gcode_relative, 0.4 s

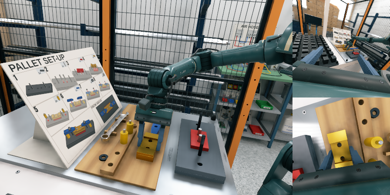R 489 -339 24, 20 23 -95, 75 -66 0, 50. L 439 278 287, 31 -95 -7, -95 -31 3, 110. Base. Camera 751 78 376, -46 -81 -37, -88 46 8

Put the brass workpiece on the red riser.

T1 G91 G1 X-1.6 Y0.2 Z18.7 A0.0 B0.0 C0.0 S40.7
